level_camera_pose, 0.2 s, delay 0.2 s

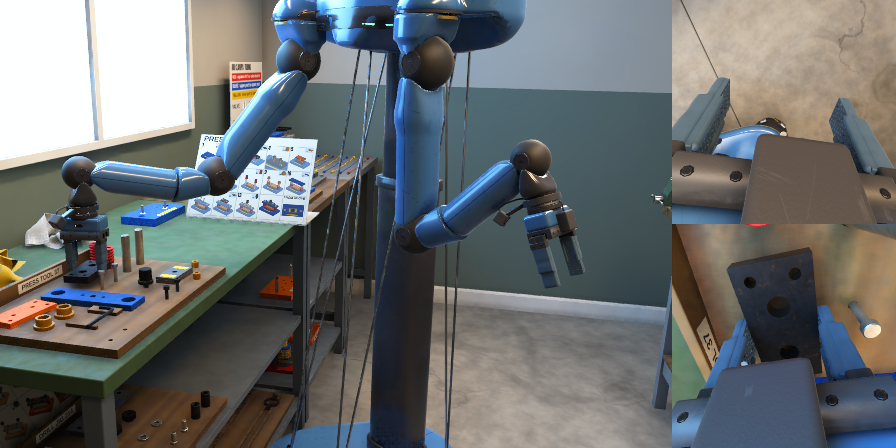R -567 479 1431, 1 100 0, 100 -1 -9, 58. L 433 378 1145, 29 92 -27, -70 0 -72, 94. Base. Camera 1376, 0 24 97, 100 -2 0
R358620608501600500600499491058 L608594536529592473430500428094 B500500500

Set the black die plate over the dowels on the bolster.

R353605616499600499600501490048 L609595536529592473430500428094
